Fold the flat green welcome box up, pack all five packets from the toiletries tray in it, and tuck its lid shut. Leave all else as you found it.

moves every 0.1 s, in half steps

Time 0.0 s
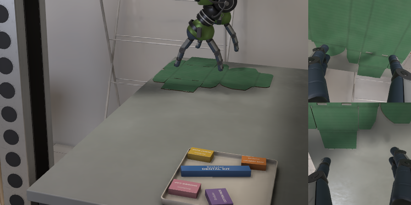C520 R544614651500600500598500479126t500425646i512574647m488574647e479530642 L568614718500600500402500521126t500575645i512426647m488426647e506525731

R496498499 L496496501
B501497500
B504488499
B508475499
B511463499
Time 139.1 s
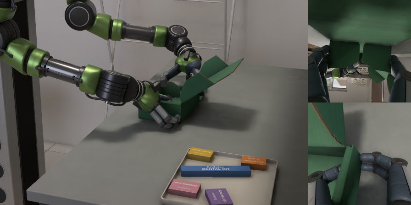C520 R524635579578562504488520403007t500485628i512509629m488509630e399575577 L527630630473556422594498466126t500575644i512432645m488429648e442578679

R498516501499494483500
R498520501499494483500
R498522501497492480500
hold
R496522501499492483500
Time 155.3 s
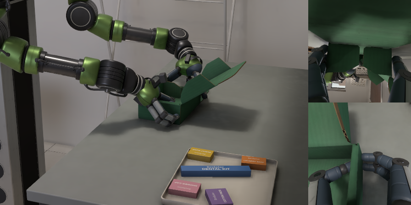C520 R523635580575564483471508405005t500489626i512511630m488511630e394574571 L528632629473556422594499467126t500582642i512427645m488424646e443578679

Lt500500499
Lt500497502
L505492512500502500500
L512482524501506498500
L516474536501510498500
Rt500509497i500486491m500485491 L518474539501512498500i500495498m500499499
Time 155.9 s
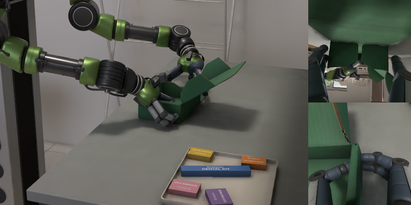C520 R523635580575564483471508405005t500488627i512511629m488511630e394574571 L530630633471556422593499464126t500580643i512426645m488424645e446578679

L512480529i500496499
Lt500499500
L500496506500502500500
L499498502i500501500
hold
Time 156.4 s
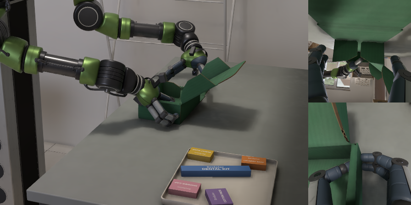C520 R523635580575564483471508404005t500488628i512510629m488510630e394574571 L531627637468556424592498461126t500578643i512422644m488423644e449578679

Lt500499501i500503502m500501501
L498480506t500491502i500510502m500509502
L495454515500498500500t500489502i500511502m500511502
L494434521t500489501i500511501m500510501
L492428521t500488500i500512500m500513500
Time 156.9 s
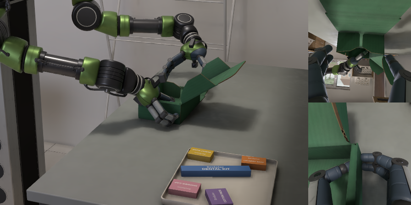C520 R523635580575564483471508404005t500488628i512510629m488510630e394574571 L531621639469556423592498461117t500568646i512434647m488433647e447578679

L491438510502504492500t500488500i500512500m500512500
L490450497505512483500t500488500i500511500m500512500
Rm500486489 L489462482508520473500t500489500i500512500m500512500
L487470473512524468500t500488500i500512500m500512500
L486476469512526466500t500488500i500512500m500512500
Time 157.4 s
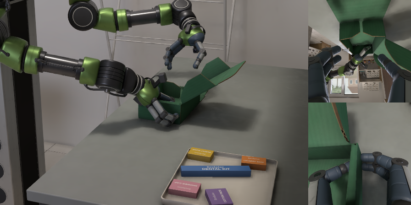C520 R523635580575564483471508404005t500488628i512510629m488510630e394574571 L529610637471566431586486450078t500548646i512454647m488453646e444578679

L486480469512526466500t500488500i500512500m500512500
L487484467513526464500t500488500i500512500m500512500
L488486465513526464500t500488500i500512500m500512500
L489490461512528468500t500488500i500512500m500512500
L491494460514532473500t500488500i500512500m500512500
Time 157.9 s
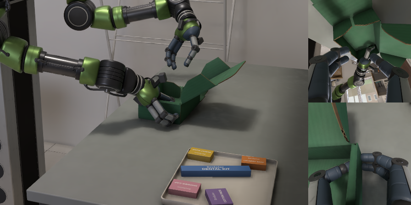C520 R523635580575564483471508404005t500488628i512510629m488510630e394574571 L527607630477578443570472434046t500532646i512469647m488469647e442578680

L492498458516534475500t500487500i500512500m500512500
L494502457518534476500t500487500i500513500m500512500
L495506455518534476500t500487500i500513500m500512500
L495510453519536479500t500497499i500502499m500502499
L495510453519536479500t500490496i500508497m500508497
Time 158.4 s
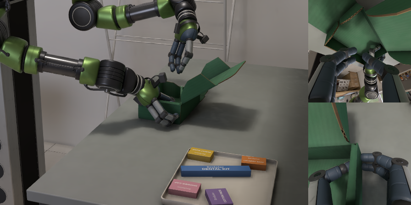C520 R523635580575564483471508404005t500488628i512510629m488510630e394574571 L525608620479590463541473413013t500515645i512485646m488484646e447578679

L495510453519536479500t500497500i500504500m500505500
L493510454517534478500t500492497i500507498m500506498
Rt500509497m500485489 L495510455516532480500t500486493i500511495m500510496
L495510455515528486500t500502501i500499501m500499501
L499510456513522491500t500498500i500503500m500503500
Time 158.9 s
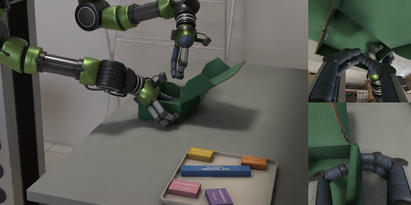C520 R523635580575564483471508404005t500488628i512509629m488510630e394574571 L525611610486597480514482403000t500505642i512493645m488492645e454578676

L498510458510518495500t500501502i500500501m500500501
L498510458509516497500t500503502i500498501m500498501
L497510460509516497500t500506503m500497502
L498510458509516497500
L498510458509516497500i500498501m500499501
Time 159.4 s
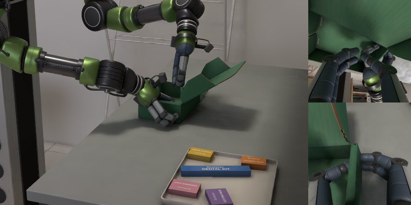C520 R523635580575564483471508405005t500488628i512509629m488510630e394574571 L525614600487599490501490401003t500510645i512491646m488490647e460577670

L497510460509516498500
L498508470507512498500
hold
hold
hold
hold
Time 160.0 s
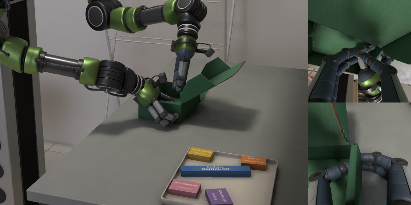C520 R523635580575564483471508404005t500487628i512509629m488509630e394574571 L525615595487599494494494400004t500511646i512490646m488490647e464576666

hold
L498498501
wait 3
L493500488503498503500
L489502474507496504500
L486504462511494505500
L487504461511494505500
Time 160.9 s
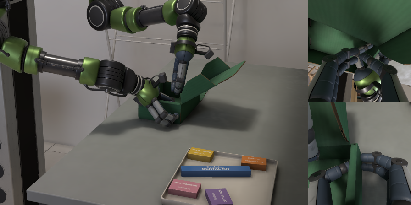C520 R523635580575564483471508404005t500487628i512509629m488509630e394574571 L523616592485599498496497400004t500511646i512490646m488490647e466575664

L485504460508496502500
L486502462504498499500
L487502467501502496500
L488502469500506494500
L489504474498510491500
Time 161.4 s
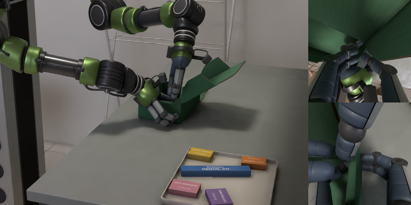C520 R523635580575564483471508404005t500487628i512509629m488509630e394574571 L521617583485599502497501400004t500511646i512490646m488490647e468574659

L492508479499510489500
L493512488497510489500
L494514492497510489500
hold
Ri500488492m500485488 L498504499
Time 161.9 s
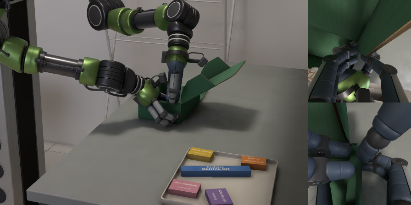C520 R523635580575564483471508404005t500487628i512509629m488509630e394574571 L519619580493600501489501401004t500511646i512490646m488489646e466574659

hold
Lm500501500
hold
Rt500508497i500489492m500487489
Rt500505499i500491494m500489491 L499508502
Rt500504499i500492495m500490492 L499512502
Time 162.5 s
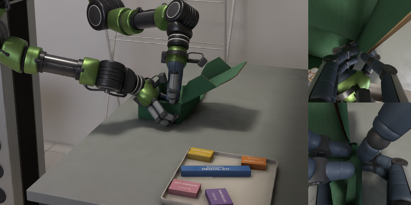C520 R523635580575564483471508405005t500487629i512509629m488509630e394574571 L519619580493600501489501401004t500511646i512490646m488489646e466574659

Ri500493495m500491492 L499516502m500501501
Rt500503499i500494496m500492493 L499520502
Rm500493494 L500522500m500501502
Ri500495496m500493495 L500526500
Rt500502499m500494496 Lm500500503
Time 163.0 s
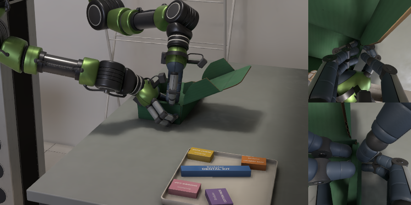C520 R523635580575564484472508404006t500487629i512510629m488509629e394574572 L519619580493600501489501401004t500511646i512490646m488491644e466574659

hold
Lm500499504
Ri500495497m500495497
Lm500498505
hold
Lm500497505
Rt500501500i500496498m500496498 Lm500497505
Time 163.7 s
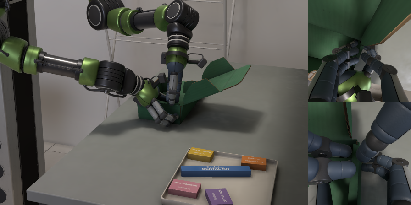C520 R523635580575564484472509404006t500487629i512510629m488509629e394574572 L519619580493600502489501401003t500511646i512490646m488492645e466574658

R501502504i500499499m500499499 L501524502m500496505
R500502506t500499500i500501500m500501500 Lm500496506
R502502507t500498500i500502500m500502500 L503526505m500495506
Rt500497500 L503526505
R503502505 Lm500494505
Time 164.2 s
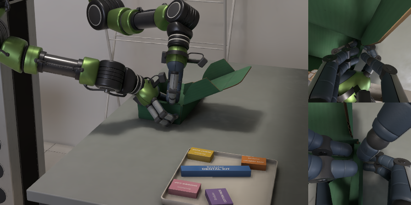C520 R523635580575564484472509404012t500484629i512513630m488513630e394574572 L519619580493600501489501401003t500511646i512490646m488492646e466574659

R503504505t500499500i500500499 L501528504m500493505
Rm500499499
Rt500501500i500499499 Lm500492505
Rm500498498
Lm500491505
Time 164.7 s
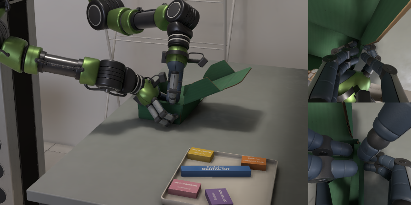C520 R523635581575564484472509404012t500484629i512514630m488513630e395574571 L520619581493600501489501401003t500511646i512490646m488492646e466574659

Ri500498499
Rm500497499
Rm500497499 Lm500491505
R499500502t500496500i500502499m500502499
R483490507t500494500i500506500m500505499 Lm500490505
R467476513498502501500i500507500m500507500
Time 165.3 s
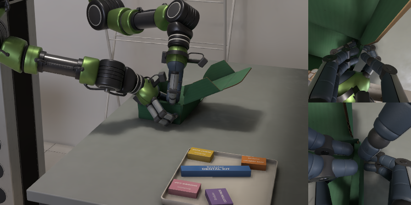C520 R522634581575564484472508404017t500482629i512516629m488515629e394574571 L520619581493600501489501401003t500511646i512490646m488491646e466574659

R456464516499500502500i500505501
R453460517m500503501 Lm500488506
R456460520502500507500i500501501m500501501
R460458523503502511500 Lm500486506
R465454525503502518500
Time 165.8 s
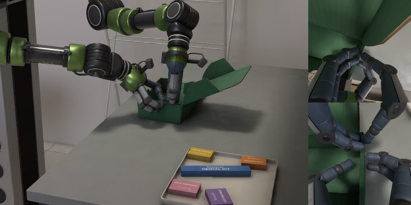C520 R513627585573566484472508404025t500479629i512520630m488520630e384570567 L519619580493600501489500401003t500511646i512490646m488493645e466574659

R469456526504504520500 Lm500485506
R481468530506504523500 Lm500484507
R491484529506502523500
R500500521504502516500 Lm500485507
R503512511 Lm500484507
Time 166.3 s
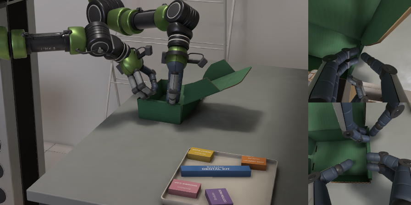C520 R507620592561578485468506405025t500479629i512521630m488521630e384570563 L520619580493600501489500401003t500511646i512490646m488491645e466574659

R503520503501500502500
R502522499 Lm500483507
R501520498 Lm500484507
Rm500501503
Rm500502504 Lm500485507
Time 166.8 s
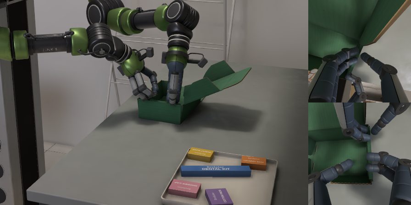C520 R507621592561578485468506405024t500479629i512521630m488519627e385571563 L520619580493600501489500401004t500511646i512490646m488489646e466574659

Rm500503505
Rm500503506 Lm500485507
L501524504t500505500i500496500m500480507
Rm500504507 L501510504499498502500t500513500i500487500m500470505
L500496506500496506500t500520500i500479500m500459503
Rm500505507 L502484515498494508500t500525500i500476501m500448499
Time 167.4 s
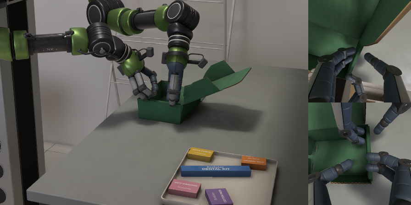C520 R507621592560578485468506405024t500479629i512521630m488518628e385571563 L519620581492600502490501401032t500522646i512480647m488468651e466574659

Rm500506508 L506466523494494505500t500527500i500472500m500477495
Rm500507508 L508470542493496504500t500528499i500472499m500488496
Rm500508509 L513478556493496502500t500527499i500472499m500490498
Rm500509508 L515486563491496502500t500527499i500472499m500485500
Rm500509508 L516486565491494502500t500524496i500472495m500480496
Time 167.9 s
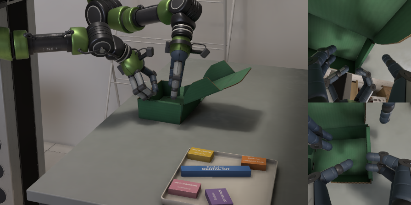C520 R507621592560579485468506405024t500479629i512521630m488518629e385571563 L521614589489599496494495400111t500564646i512438647m488435647e464575664

Rm500509508 L512486566488488505500t500525491i500475491m500477491
Rm500510508 L507484567488482507500
L503484566486478506500
R502520501502500501500m500511509 L501484567486476506500
R502520501505500506500 L499484566485476508500i500498499
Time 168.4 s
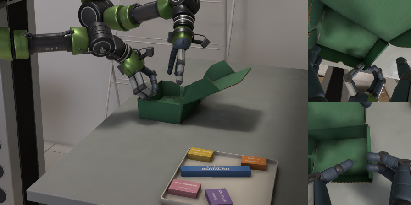C520 R507621592560579485468506405024t500479629i512521630m488519629e385571563 L523610604487598484507485401126t500589637i512413638m488413638e456577673

R502520501507500512500m500511509 L501484567485474508500
R502522499509498519500m500512509 L504486564484474510500
R502522499510498522500 L504488562486472512500
R502524499511498520500 L506490556484470518500
R501524498509500519500 L507494554485466523500
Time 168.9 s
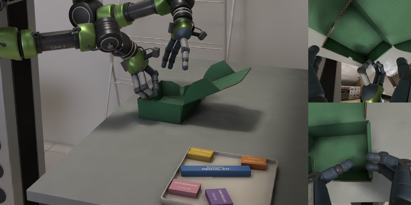C520 R507621592550586488468506406024t500479629i512521630m488519630e390573566 L523607617484594470527475407126t500589637i512412638m488413638e447578679

R501524498509500519500m500513509 L507496552484466525500
R501524498510500522500 L507496552484466525500
R500524500511500520500 L508496550482466524500
R500524500511498520500m500514509 L510498551482464526500
R498524499511498520500 L510502549482464526500
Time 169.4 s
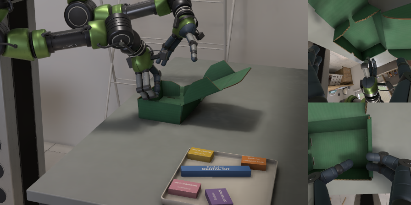C520 R508622592536593494467507406025t500479629i512521630m488520630e397575569 L524605628478585453555471422126t500589637i512412638m488413638e442578680

R499526498511500520500 L513506546484466526500
R499526498511500520500 L518512545485468529500
R498526499509500519500m500514509 L520518544486470531500
R498526499509498519500 L525522541487472536500
R496526499509498519500 L528528540489474536500
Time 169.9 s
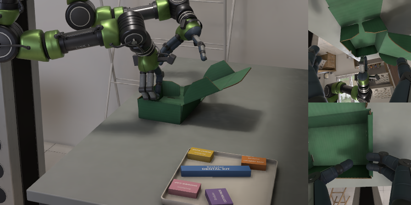C520 R508623592518598500466507406025t500479629i512521630m488520630e406577571 L528608639473571435581479445126t500589637i512412638m488413638e443578679

R496524499509500513500m500514509 L531530536489474536500
Rm500515509 L530534532488476534500
L521538519489478530500
R494522498 L510544501493484523500
L497546480498490514500
